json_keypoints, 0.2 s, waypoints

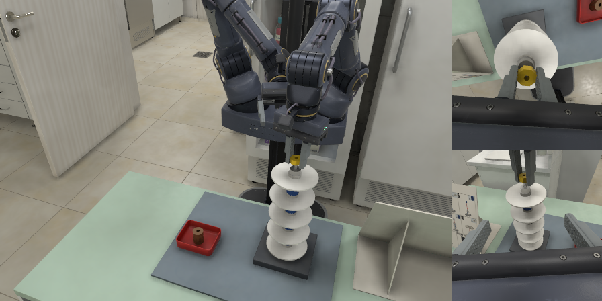R 445 65 341, 87 31 -38, 33 -94 0, 110. L 597 120 326, 0 0 -100, -32 -95 0, 25. Base. Camera 1296 189 824, -78 -27 -56, -32 95 -2
{"right": {"points": [340.5, 27.7, 385.9, 423.6, 126.0, 340.7, 467.1, 3.6, 341.1]}, "left": {"points": [596.6, 120.2, 445.8, 589.6, 98.6, 325.9, 604.0, 141.0, 325.8]}, "base": [0.0, 0.0, 0.000]}

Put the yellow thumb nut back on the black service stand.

{"right": {"points": [340.6, 27.7, 385.9, 423.8, 125.9, 340.6, 467.2, 3.5, 341.0]}, "left": {"points": [596.9, 120.1, 440.0, 593.8, 110.4, 320.0, 600.2, 129.4, 320.0]}}
